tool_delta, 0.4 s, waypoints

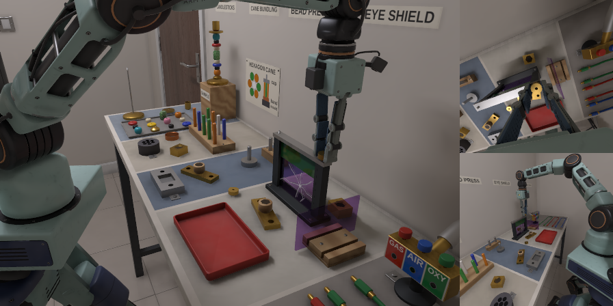R 189 284 642, 0 100 0, 33 0 -94, 25. Base. Camera 461, -1 41 91, 100 1 0

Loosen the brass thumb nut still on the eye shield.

R500500501500500530510 B500500500
